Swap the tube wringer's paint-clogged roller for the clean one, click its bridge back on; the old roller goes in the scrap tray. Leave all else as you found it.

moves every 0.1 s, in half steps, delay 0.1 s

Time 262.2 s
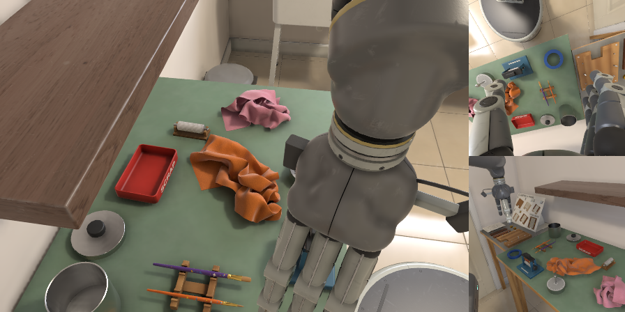C547 R525596301500600500449500414152t500408676i530590678m500590678r470590678e618516333

hold
Ri500503499r500503499
Ri500513494r500513494
Ri500520490r500520490
Ri500528482r500528482
Ri500522485r500522485
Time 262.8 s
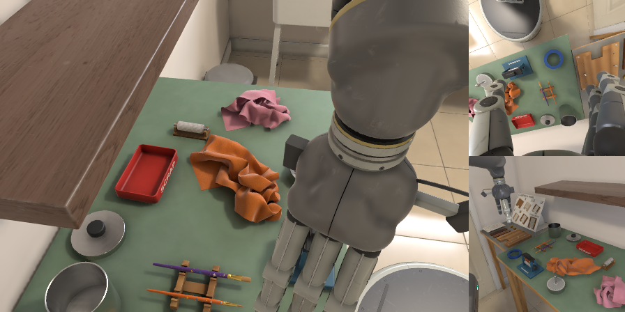C547 R525596301500600500449500414152t500408676i530605671m500590678r470605671e618516333

Ri500515489r500515489
Ri500507494r500507494
hold
Rt500501500i500501499m500499500r500501499
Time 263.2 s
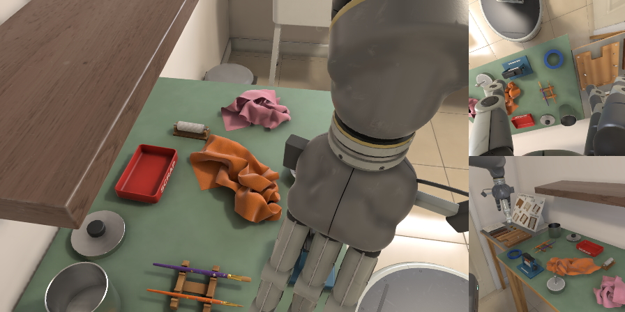C547 R525596301500600500449500414152t500407676i530623659m500590678r470623659e618516333

R501506506500504500500t500509500m500491500
R503514512500510500500t500512500m500488500
R505524524500520500500t500511500m500489500
R508534536500530500500t500509499m500490499
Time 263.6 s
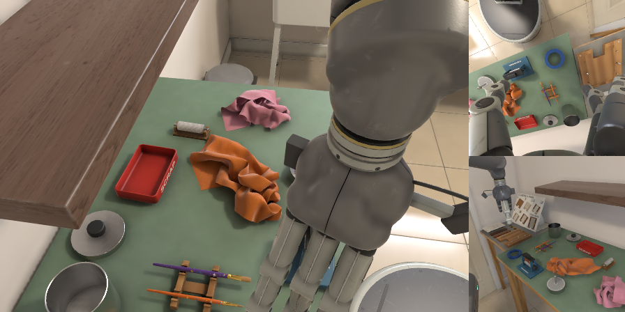C547 R525598303500600500444500417140t500417677i530622659m500580679r470623659e619516333

R510542547500540500500t500508499m500489499
R511546555500548500500t500507500m500489500
R513548559500550500500t500506500m500488500
R513552559500550500500t500507500m500488500
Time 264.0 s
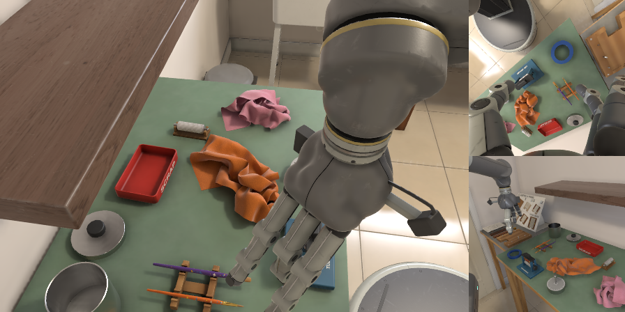C547 R528608314500600500420500440118t500426676i530623659m500567678r470623659e621516335

R515554558500550500500t500508500m500488500
R513554559500550500500t500508500m500488500
R513552559500550500500t500509500m500488500
R513550559500550500500t500509500m500488500
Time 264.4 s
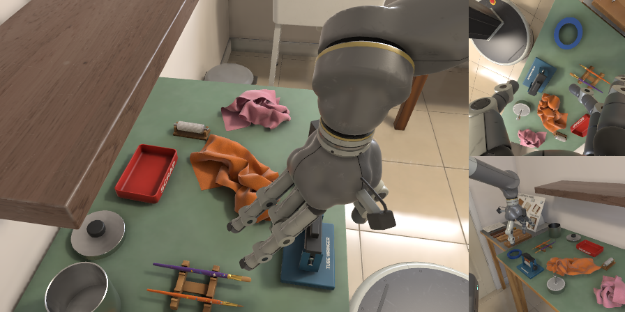C547 R530620327501600500403500475096t500433676i530623659m500553678r470623659e622516336

R513546554502546501500t500509500m500488500
R512540548502540501500t500510500m500488500
R509534539500532500500t500510500m500495500
R504526525500520500500t500510500m500495500
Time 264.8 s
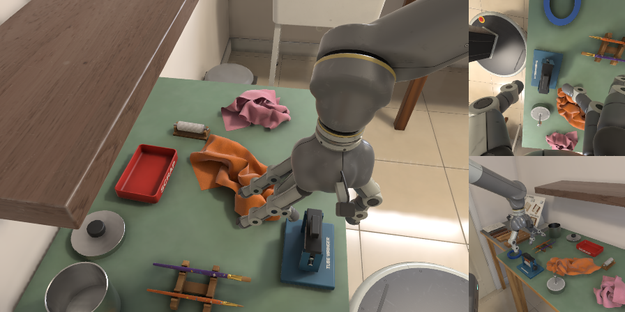C547 R533629339500600500400500509072t500443676i530623659m500539678r470623659e621516338

R502516514502510501500t500511500
Rt500511500
Rt500512500
R500500500500500500500t500504499i500501499m500493499r500501499
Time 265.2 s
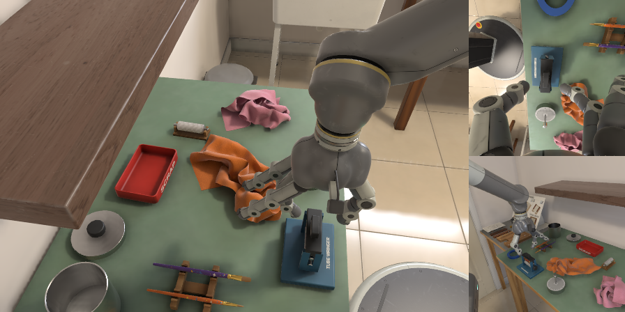C547 R533632341500600500401500516056t500457676i530623659m500536678r470623659e620516338

Rt500502499i500502498m500499500r500502498
R501510498t500506500m500496500
R501524498t500505500
R501538498t500505500
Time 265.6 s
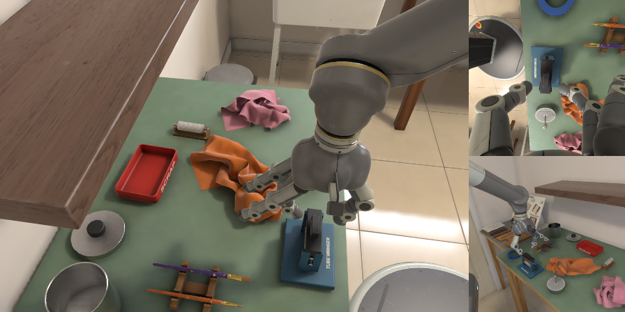C547 R534634341500600500401500516049t500461676i530622659m500533678r470622659e620516338

R501548498t500502500
R501544498t500505499i500501499m500492498r500501499
R500532500t500503500i500503497m500500501r500503497
R500516500499502502500t500505499i500502498m500494499r500502498
